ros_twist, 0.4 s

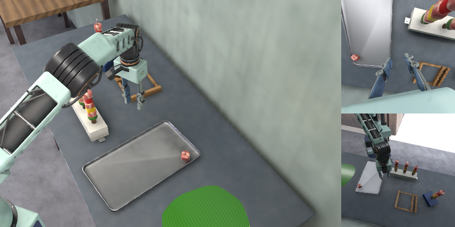R 616 -138 152, -1 0 -100, 23 97 0, 43. Base. Camera -187 -550 1042, 65 22 -73, 33 -95 1

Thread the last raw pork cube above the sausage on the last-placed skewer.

twist: {linear: {x: -0.079, y: -0.220, z: -0.064}, angular: {x: 0.01, y: -0.01, z: 0.41}}
gripper: {position: 0.043}
cmd_vel: {linear: {x: 0.000, y: 0.000}, angular: {z: 0.000}}
